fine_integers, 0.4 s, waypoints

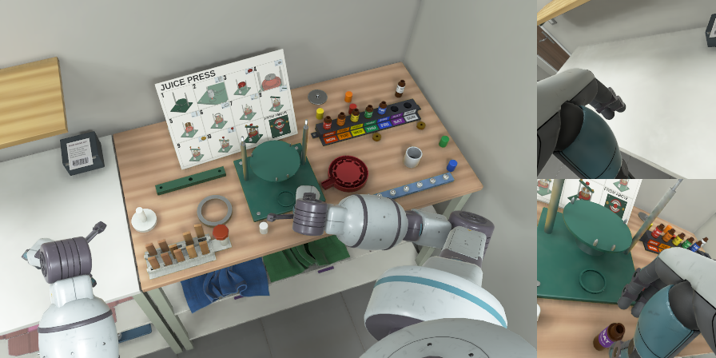R 366 -502 104, 0 -1 -100, 25 -97 1, 45, tips 21 26 153, 34 91 155, 9 91 154. L 808 -34 291, 0 0 -100, -100 0 0, 119, tips 21 13 152, 30 -130 154, 6 -130 154. Base. Camera 157 163 1406, 23 -48 -84, -91 -41 -1
36555,-50241,10432,31100,3998,26,4475,2135,2559,15340,3403,9080,15496,914,9069,15434,80786,-3362,29110,-22214,22208,-2,11900,2142,1350,15195,2992,-12964,15359,582,-13016,15446,0,0,0

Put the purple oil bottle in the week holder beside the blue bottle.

36559,-50584,5465,31108,4003,24,4520,2152,2533,15343,3400,9034,15494,911,9015,15429,80792,-3355,29058,-22217,22212,4,11900,2134,1347,15195,2996,-12955,15362,582,-13005,15449,2,8,2
